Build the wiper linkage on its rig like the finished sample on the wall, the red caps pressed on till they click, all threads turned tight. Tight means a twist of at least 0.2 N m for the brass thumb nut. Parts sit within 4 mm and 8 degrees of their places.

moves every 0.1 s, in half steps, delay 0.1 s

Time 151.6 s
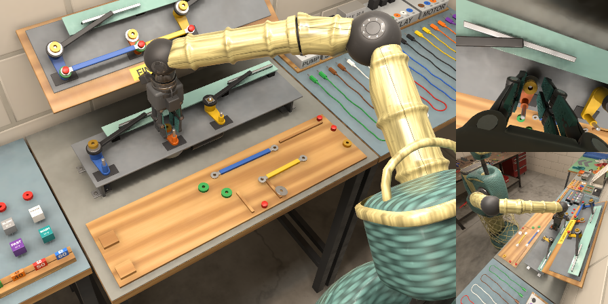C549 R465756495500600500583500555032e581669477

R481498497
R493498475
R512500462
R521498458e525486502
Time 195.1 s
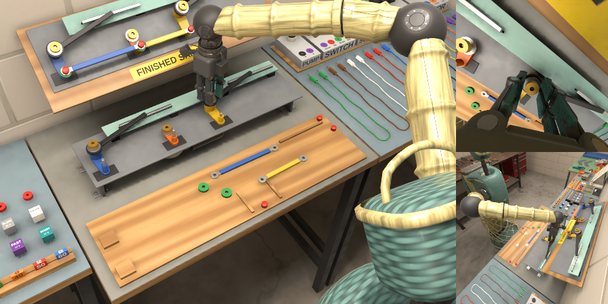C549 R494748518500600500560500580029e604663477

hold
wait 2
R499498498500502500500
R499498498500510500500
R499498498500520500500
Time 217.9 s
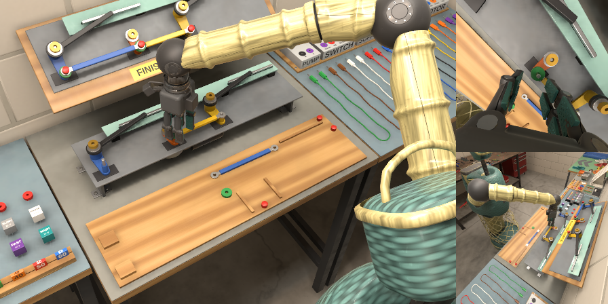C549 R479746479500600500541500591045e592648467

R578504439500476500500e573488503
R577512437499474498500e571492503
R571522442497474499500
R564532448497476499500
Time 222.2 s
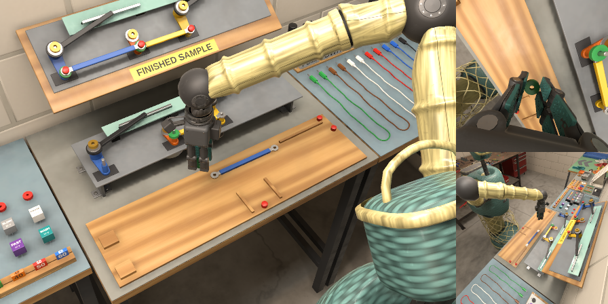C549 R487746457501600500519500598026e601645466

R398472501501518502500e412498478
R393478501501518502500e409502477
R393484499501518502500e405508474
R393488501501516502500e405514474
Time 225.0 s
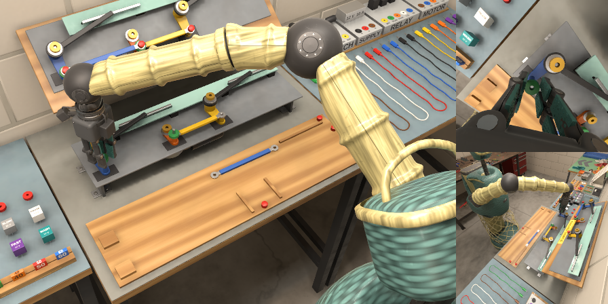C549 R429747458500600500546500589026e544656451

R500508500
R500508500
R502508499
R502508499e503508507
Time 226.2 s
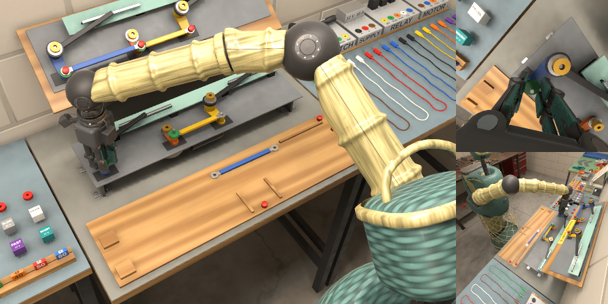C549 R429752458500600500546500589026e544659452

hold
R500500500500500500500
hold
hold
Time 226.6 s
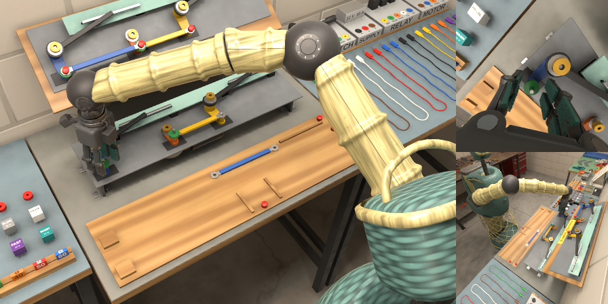C549 R429752458500600500546500589045e544659452

hold
R500480500
R504460500500498500485
R525450507500494500500
R550456513500490500500e553472516
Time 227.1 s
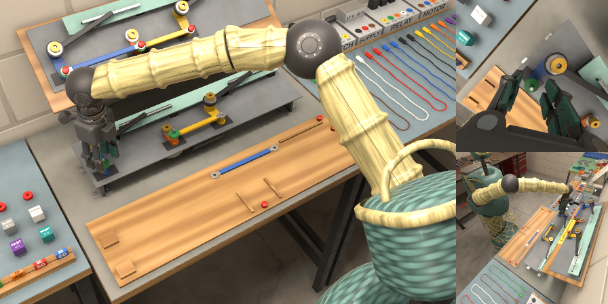C549 R429748458500600500546500589045e545657452

R576470523500484500500e575476532
R594486529499478498500e589480539
R601496530499472498500e595484541
R602502529499470498500e597490540
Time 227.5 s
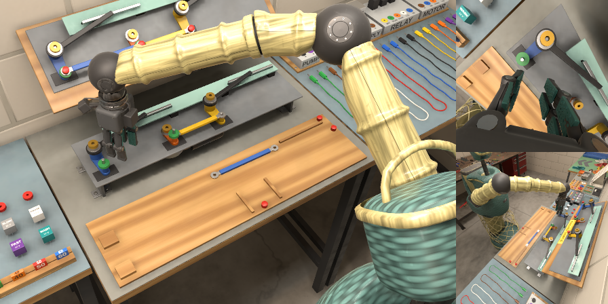C549 R444742463499600501535499594035e560651457

R602504529499468498500e598498540
R602506529499466498500e600504539
R601508530499464498500e599508537
R601510530499464498500e600512532
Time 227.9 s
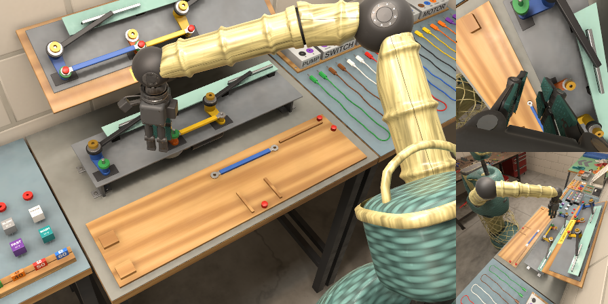C549 R466742469499600501512500599030e582650466

R601514530499464498500e601516530
R601518530499464498500e599520526
R599522531499464498500e598526524
R595526528499466498500e595530522
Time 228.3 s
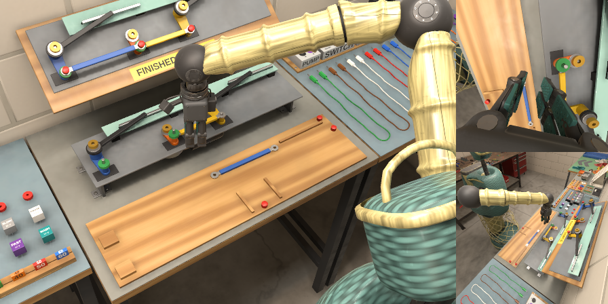C549 R488745475499600500484500599030e604653472

R593532527501468497500e591532519
R586538526502472499500
R572544520500476500500
R557548516499480498500
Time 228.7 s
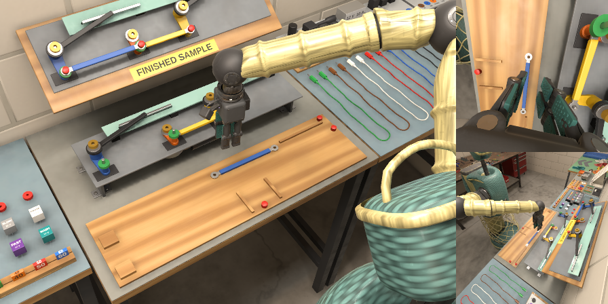C549 R508752481499600501461499592030e625660476

R542556512499484498500e534534513
R530558509500488500500e524534514
R519554505502492499500e509526511
R508542503
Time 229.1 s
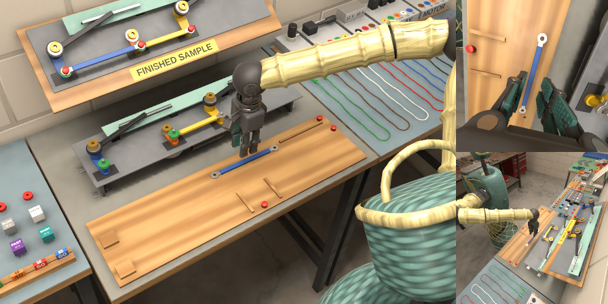C549 R519764484499600500450500586030e634668478

R500522500
R499506498500500500500
hold
hold
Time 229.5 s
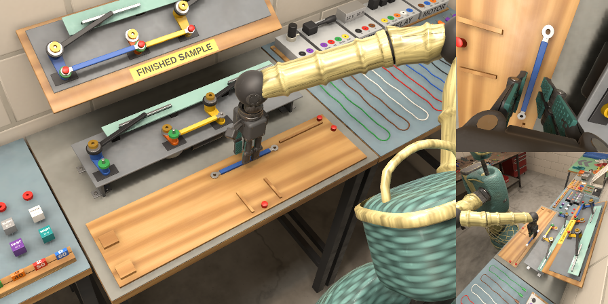C549 R520770484499600501448499586030e633670479

hold
hold
hold
R497516499
R496532500
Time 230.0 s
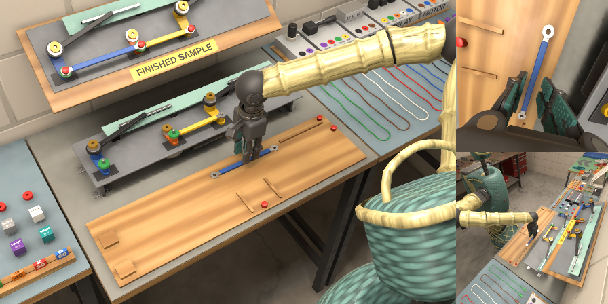C549 R520770484499600500448499586030e633670479

R498536501499498498500
R498528501
R499514498
hold
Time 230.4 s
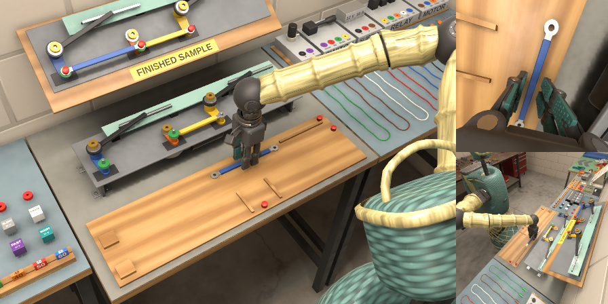C549 R519777484500600500447500585030e630672481

hold
R500500500501500502470
hold
R500498500500500500500
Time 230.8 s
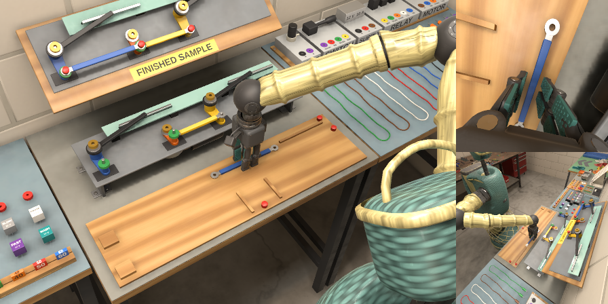C549 R520777484499600500448499585020e631672481

hold
hold
R499500498
hold
hold
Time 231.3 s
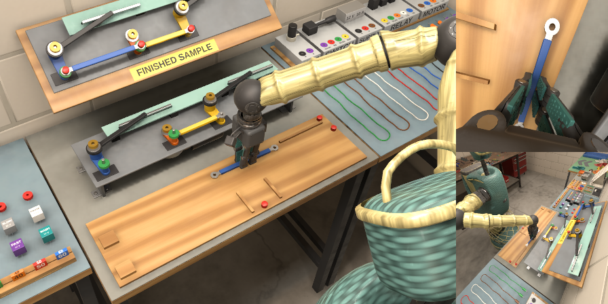C549 R520777484500600500448500585013e631672481

hold
R499476498e508498499
R497450499e512488493
R492430497e508476488
R482420495e498470486
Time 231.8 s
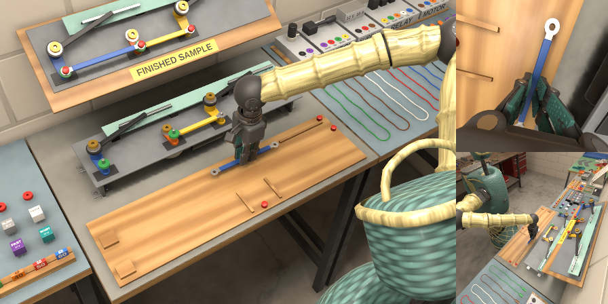C549 R519772484499600500447499585013e632671480

R468420492e483466486
R455426492e468466488
R441434489e451468489
R429440488e439470490
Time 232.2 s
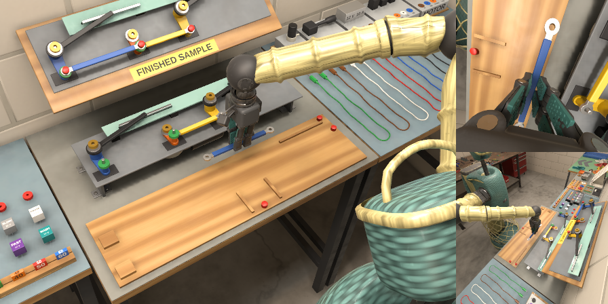C549 R511754483500600500448500585013e626662477

R417450484e426474491
R409458481e415478490
R399468479501498502500e407484488
R393476480e400488485
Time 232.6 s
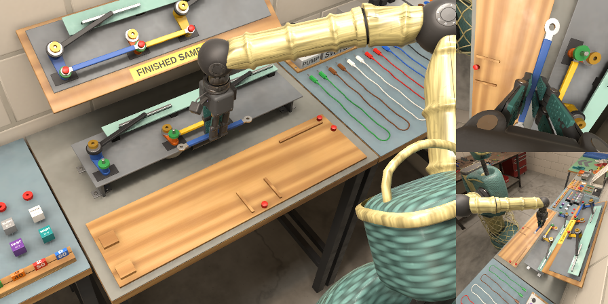C549 R496744480500600500447500585013e613658475

R391482480e397494484
R392486478e396500483
R390492479e397504480
R393498480e398510477
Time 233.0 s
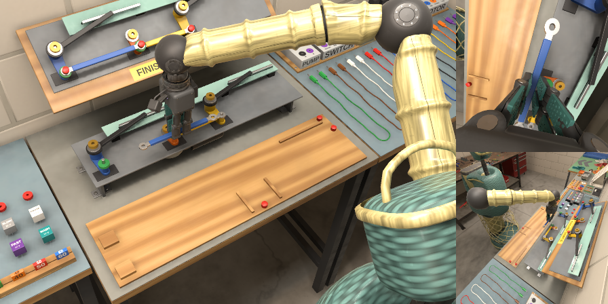C549 R472740476500600500447500585013e590657472

R405508483e410516481
R424514486e429518483
R457518493
R486520498
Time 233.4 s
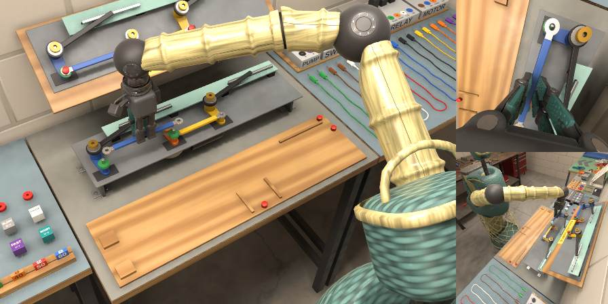C549 R452741472500600500447500585013e570660468

R500518500
R503516501
hold
hold
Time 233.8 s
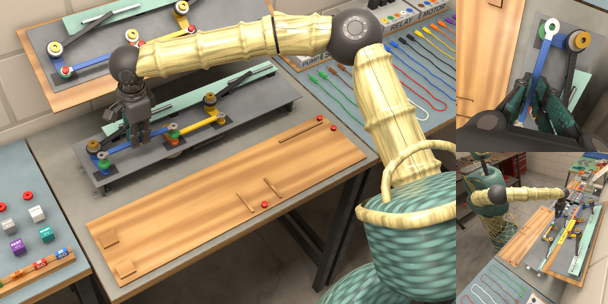C549 R450745472499600500447499585013e568661468

hold
hold
hold
hold
hold
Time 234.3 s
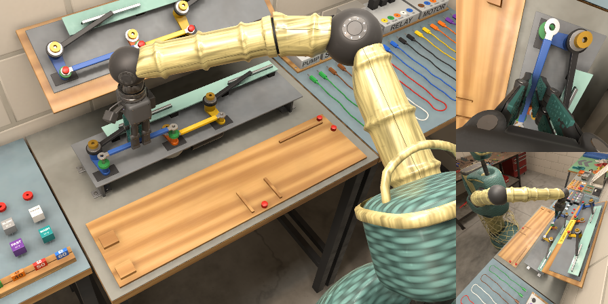C549 R450746472499600500447499585013e568661468

R499500498500498500500
hold
R499502498
R499504498
R499506498
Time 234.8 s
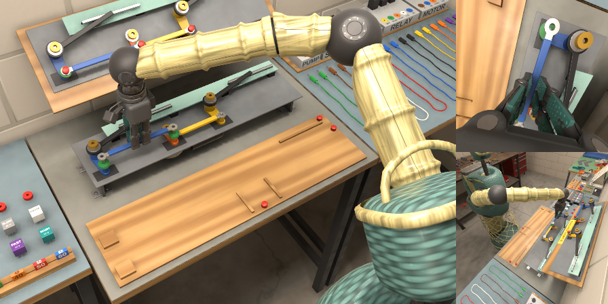C549 R450746472499600500446499584013e568662468

R500508500
R500508500
R500508500
R499508498
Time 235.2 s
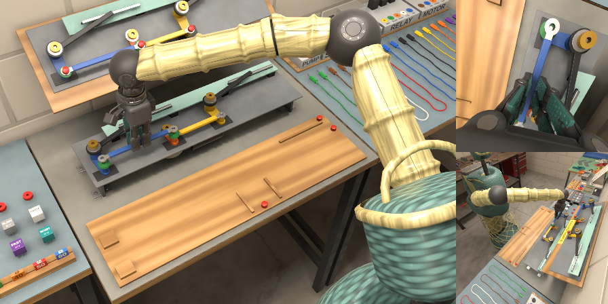C549 R450748472499600500446499584013e568662468

R497510499
R498508501
R500508500
R500508500
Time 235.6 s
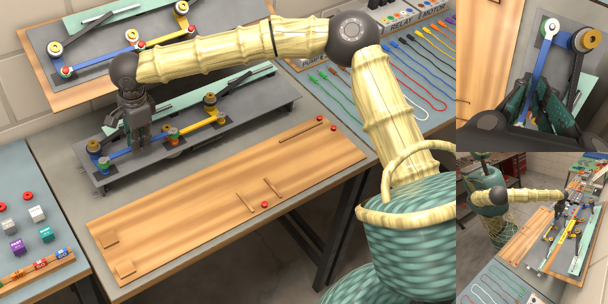C549 R450749472500600500446500584013e567663468

hold
hold
hold
R497500499500500500517
hold
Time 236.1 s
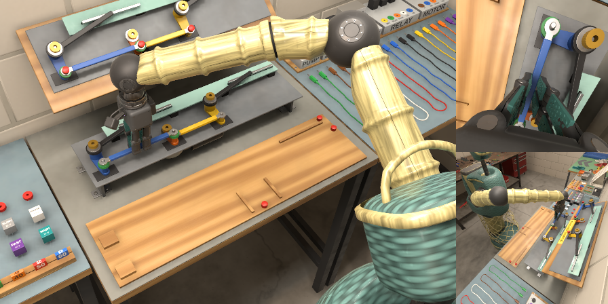C549 R450751472499600500446499584013e567663468

hold
hold
R502498499
hold
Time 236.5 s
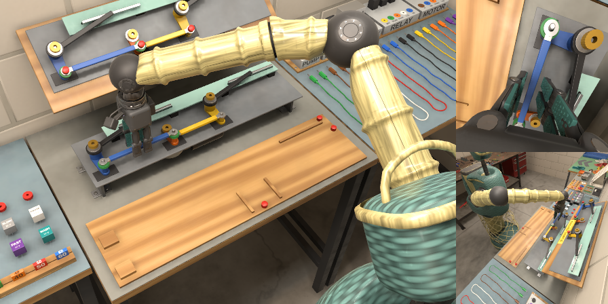C549 R449751472499600500446499584030e567663468

hold
hold
R500484500e503498501
R505468498e509490500
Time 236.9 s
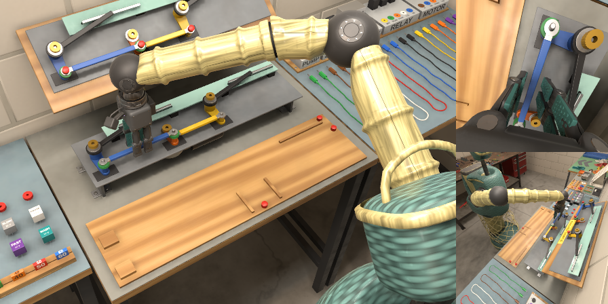C549 R450750472499600500446499584030e567663468

R526468491e529480500
R552476484500502500500e550474504
R578486479500504500500e572474510
R595494473500506500500e586472512
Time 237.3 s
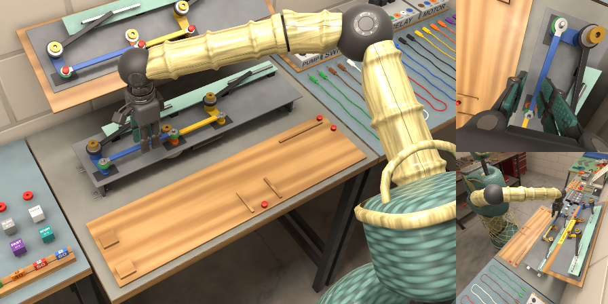C549 R457744469499600501447499585030e573659469

R603500470499508498500e590474511
R602502468499510498500e588478507
R600506469499510498500e589482504
R601508471499510498500e589486502
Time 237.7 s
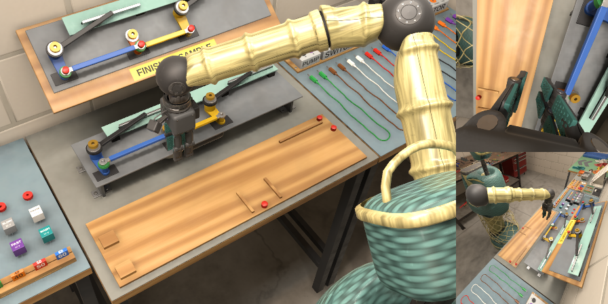C549 R479745463499600501452499588030e593653471

R601510471497510499500e589490502
R601514471497510499500e588494501
R601518471499510498500e587498499
R599522472499510498500e584502498
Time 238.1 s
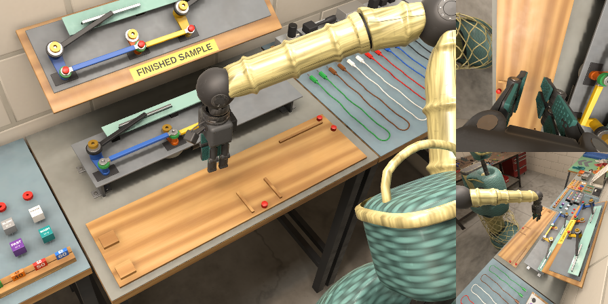C549 R501747456499600501459499591030e612651471

R596528471499510498500e581508499
R591536473499508498500
R577542477499508498500
R564548481499506498500
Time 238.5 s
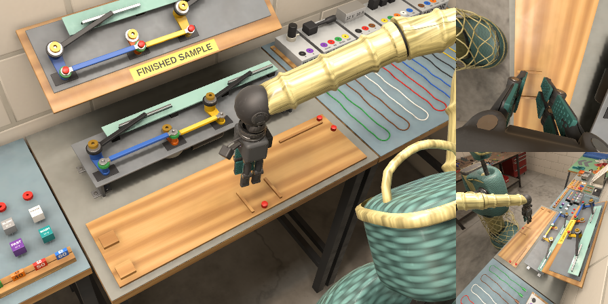C549 R521754450499600501465499594030e630652470

R548554485499504498500e528524509
R535556489499504498500e513526514
R520552496
R508540499499502498500
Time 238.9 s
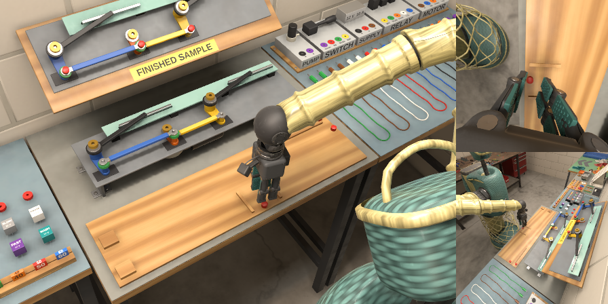C549 R531767448500600500468500595030e637658472

R503524497
R499508498
hold
hold
hold
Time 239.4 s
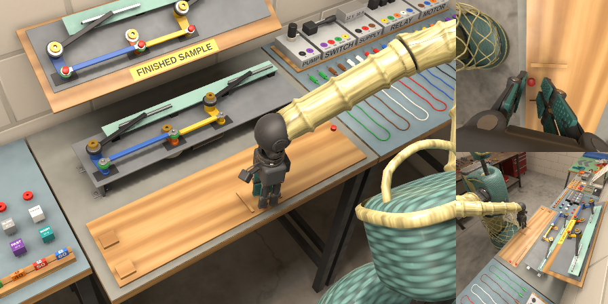C549 R531770447500600500469500595030e636658473

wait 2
R499514498
R501530497
R502534499
R500526500e493514510
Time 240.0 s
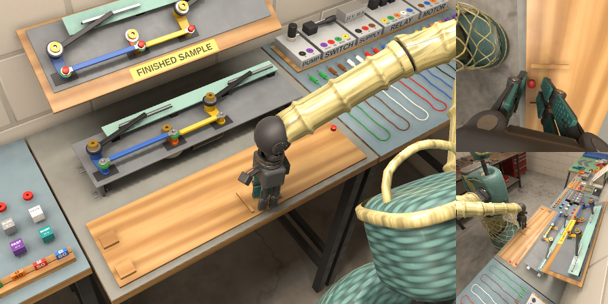C549 R531773447500600500469500595030e634659474

R499512498
hold
R500500500
R500500500500500500470
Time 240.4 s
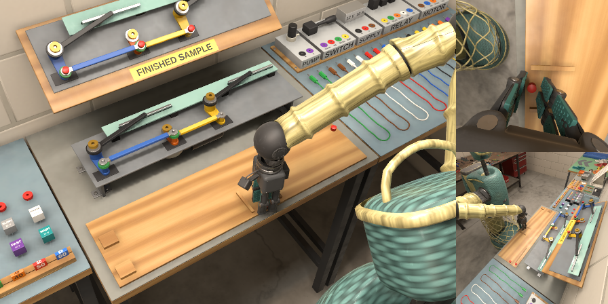C549 R531776447500600500469500595030e633661475

hold
hold
hold
hold
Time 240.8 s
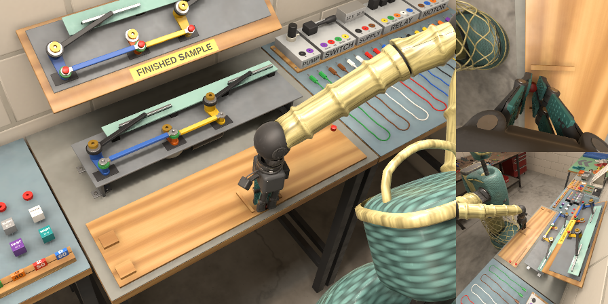C549 R531776447500600500469500595013e633661475

hold
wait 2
R499478498
R497454499
R491438500500504500500e517478484
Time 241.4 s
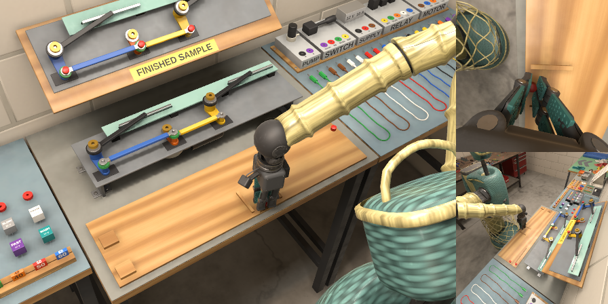C549 R531773447500600500469500595013e634660474

R483434501500508500500e508476483
R470434502500510500500e493472484
R458438503500512500500e476470486
R443444504500514500500e459470487
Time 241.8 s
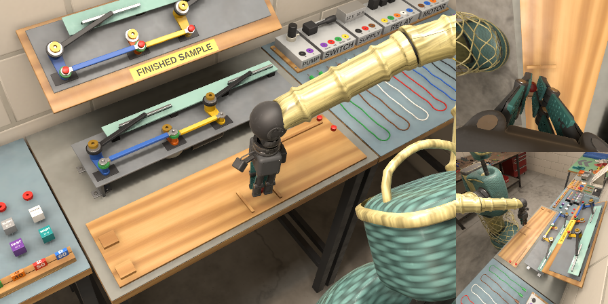C549 R526759448500600500475500597013e636655471

R433450506500514500500e446470487
R420454507500518500500e431470487
R409458507500522500500e420472487
R401464509501524502500e410474485
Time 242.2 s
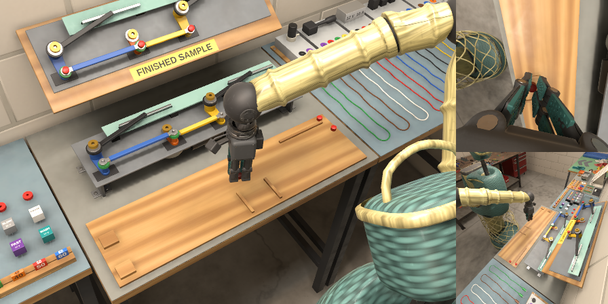C549 R511748449501600500487500599013e624648468

R397470509501524502500e408478484
R395476509501526502500e405486483
R395482509501526502500e404492481
R393484510501526502500e403494479
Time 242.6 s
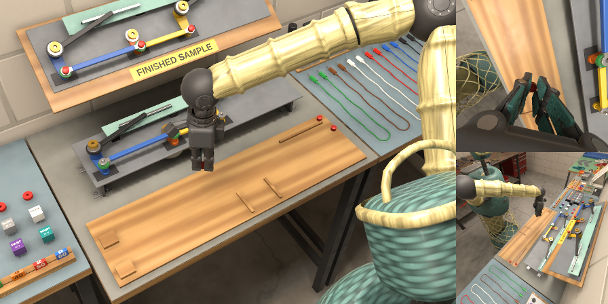C549 R488742452501600500506500600013e603643465

R393488510501526502500e403500479
R393490510501526502500e403506477
R391492511501524502500e402510476
R391496511501522502500e403514473
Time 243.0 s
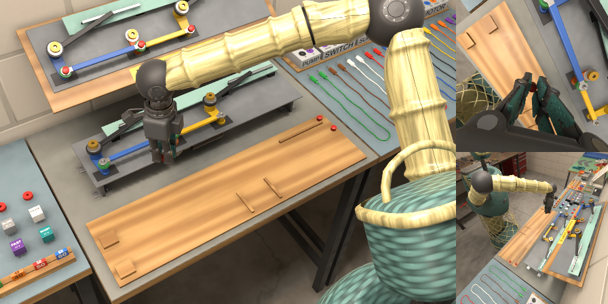C549 R465740454501600499525500597013e582643460

R391498511501522502500e403522473
R393500510503520501500e405528472
R396502511503518501500e406534471
R408510510501514502500
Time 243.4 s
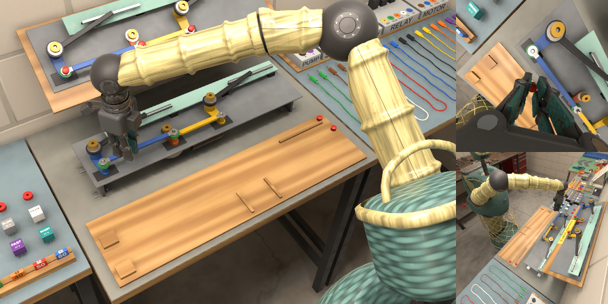C549 R441739456501600500540500592013e560648455

R429516507501508502500
R461520506
R488520503
R501518502
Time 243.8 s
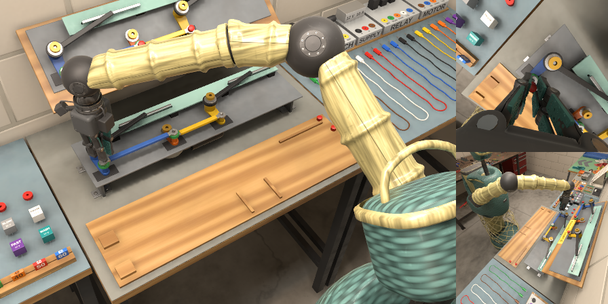C549 R428743458501600500545500589013e545655450

R503514501
R500510500
hold
hold
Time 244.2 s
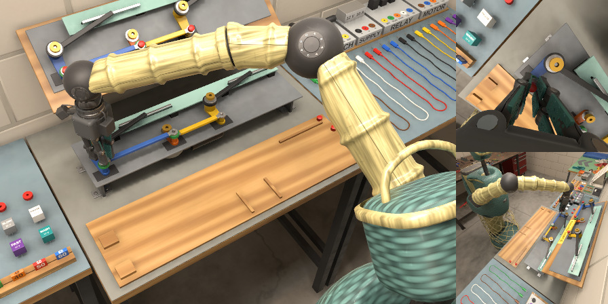C549 R429745458500600500545500589013e545656451

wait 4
R500500500
R500504500500502500500
R500508500
R500510500
R500508500
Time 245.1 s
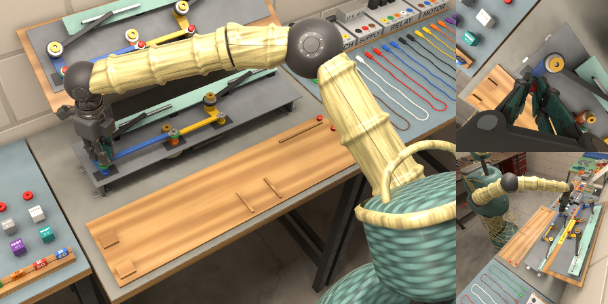C549 R429746458500600500546500589013e545656451

R500508500
R500510500
R500508500
R500500500
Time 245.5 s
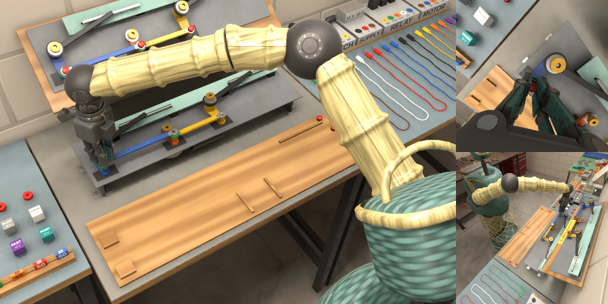C549 R429748458500600500546500589013e544657451

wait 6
R500508500
R500514500
R500522500
R500528500
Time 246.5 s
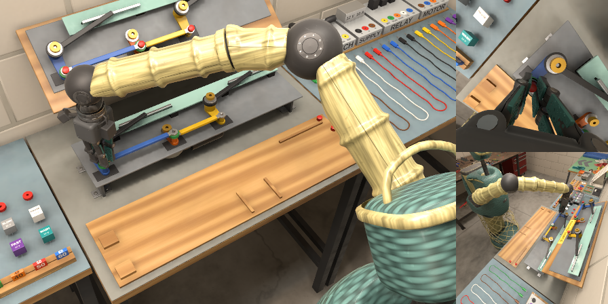C549 R429748458500600500546500589013e544657451

R500528500
hold
hold
R498518501
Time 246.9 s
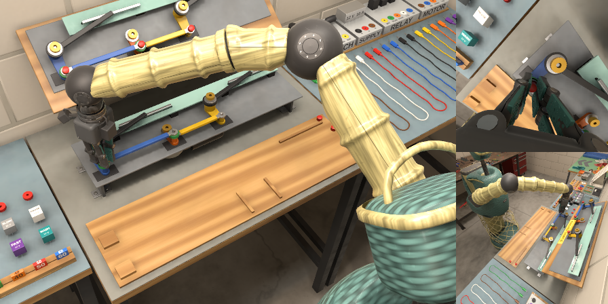C549 R429749458500600500546500589013e544657451

R498510501
R500502500
R500494500
R500492500
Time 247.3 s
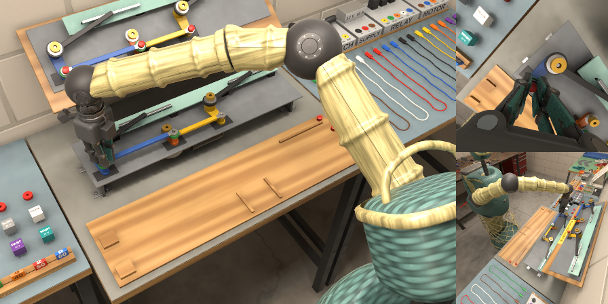C549 R429748458500600500546500589013e544657451

hold
hold
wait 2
R500498500500500500500
hold
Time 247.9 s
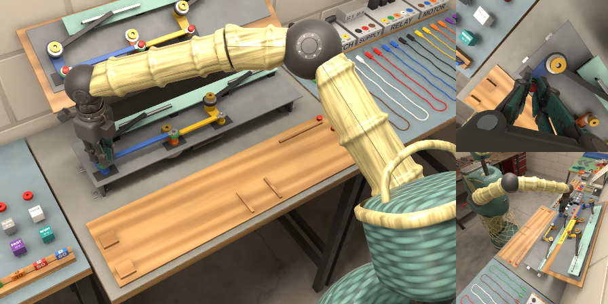C549 R429748458500600499546500589013e544656450

hold
hold
R500500500
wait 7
R500500500500500500517
hold
